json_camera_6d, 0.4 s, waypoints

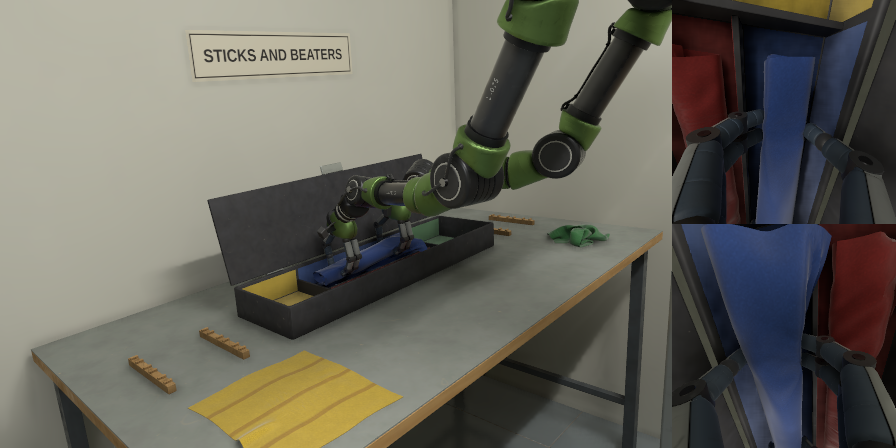R 162 63 1529, -5 93 37, 69 30 -66, 53, tips 0 -47 145, 12 23 147, -12 23 147. L 9 109 1406, -5 93 37, -69 -30 66, 41, tips 0 30 145, 12 -28 147, -12 -29 146. Base. Camera 1295, -8 -97 -24
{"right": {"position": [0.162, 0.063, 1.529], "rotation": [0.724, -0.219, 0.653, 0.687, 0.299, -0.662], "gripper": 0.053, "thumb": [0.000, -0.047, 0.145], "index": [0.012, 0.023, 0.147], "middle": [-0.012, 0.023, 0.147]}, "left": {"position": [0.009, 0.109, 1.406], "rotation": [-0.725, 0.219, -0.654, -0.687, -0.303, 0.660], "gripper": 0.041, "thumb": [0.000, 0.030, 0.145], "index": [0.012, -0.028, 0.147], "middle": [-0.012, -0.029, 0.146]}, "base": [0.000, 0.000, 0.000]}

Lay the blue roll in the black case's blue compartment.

{"right": {"position": [0.162, 0.068, 1.531], "rotation": [0.725, -0.220, 0.653, 0.688, 0.294, -0.664], "gripper": 0.039, "thumb": [0.000, -0.036, 0.144], "index": [0.012, 0.014, 0.144], "middle": [-0.012, 0.015, 0.144]}, "left": {"position": [0.011, 0.116, 1.407], "rotation": [-0.724, 0.219, -0.654, -0.688, -0.296, 0.663], "gripper": 0.027, "thumb": [0.000, 0.019, 0.143], "index": [0.012, -0.019, 0.145], "middle": [-0.012, -0.020, 0.145]}, "base": [0.000, 0.000, 0.000]}
